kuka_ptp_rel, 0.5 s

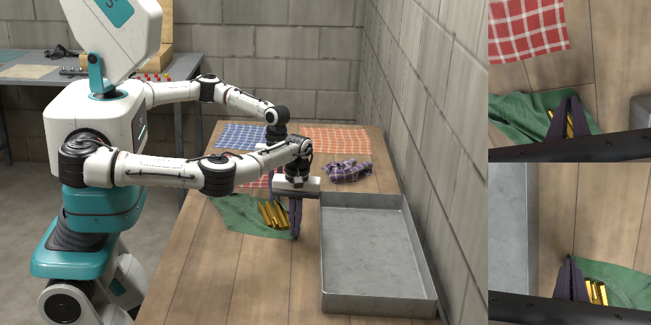R joints 84 2 -89 53 85 -86 -28, 564 -14 24, 0 0 -100, -98 18 0, 2. L joints 84 41 -90 87 92 -81 -51, 516 196 25, -1 -14 -99, 100 -10 0, 10. Torso joints 329. Base. Camera 432 -1441 876, -1 91 -41, 100 1 0

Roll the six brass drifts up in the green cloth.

R: PTP_REL {A1 0.02, A2 -0.03, A3 0.00, A4 -0.05, A5 0.01, A6 -0.02, A7 -0.02}
R: GRIP(3.1)
L: PTP_REL {A1 1.35, A2 -0.04, A3 0.99, A4 -0.60, A5 0.97, A6 -1.96, A7 -0.49}
L: GRIP(7.1)
